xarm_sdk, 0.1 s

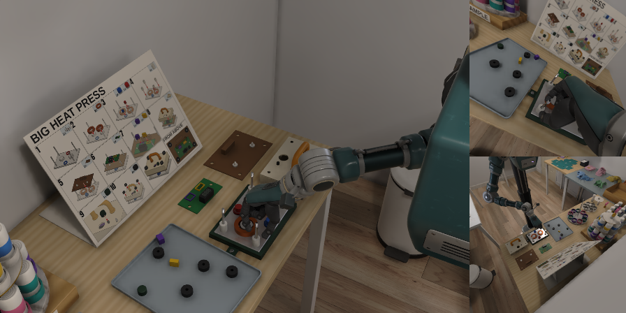R 428 -128 60, 2 20 -98, 100 -3 1, 14, tips 15 26 124, 15 66 125, 7 44 67, -10 42 60, -22 41 54. Base. Camera 73 631 1024, 35 -66 -66, -88 -47 -1
arm.set_servo_cartesian([428.0, -127.8, 59.6, 179.2, -11.8, 88.3])
arm.set_gripper_position(123)
arm.move_thumb(14.9, 26.3, 123.9)
arm.move_index(15.3, 66.5, 125.5)
arm.move_middle(6.8, 43.9, 67.2)
arm.move_ring(-10.3, 41.8, 60.0)
arm.move_little(-21.9, 40.9, 54.4)
base.move(0.0, 0.0, 0.0)

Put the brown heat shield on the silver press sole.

arm.set_servo_cartesian([428.0, -127.0, 70.1, 179.3, -11.8, 88.3])
arm.set_gripper_position(132)
arm.move_thumb(15.1, 26.4, 124.0)
arm.move_index(14.9, 67.7, 125.5)
arm.move_middle(6.8, 43.9, 69.2)
arm.move_ring(-10.4, 41.8, 62.7)
arm.move_little(-20.9, 38.9, 57.4)
base.move(0.1, 0.1, 0.0)
